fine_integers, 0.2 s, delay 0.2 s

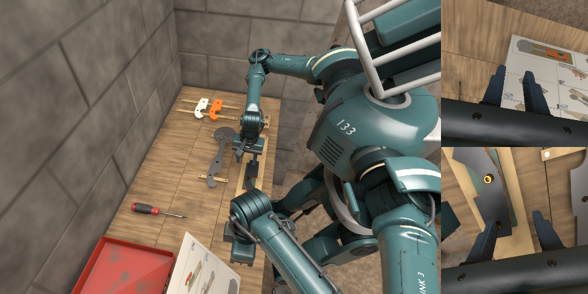R 311 -145 71, 0 1 -100, 98 -21 0, 51. L 350 270 240, 1 0 -100, 15 99 0, 26. Base. Camera 399 502 878, 1 -66 -75, -100 -3 1
31118,-14492,7126,-24370,-19697,-130,5072,35038,26990,24048,2350,31200,50,2593,0,0,0

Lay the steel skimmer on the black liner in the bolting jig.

37542,-21657,7067,-24213,-19867,-122,4172,35040,26987,24049,2349,31201,54,2593,0,-2,0
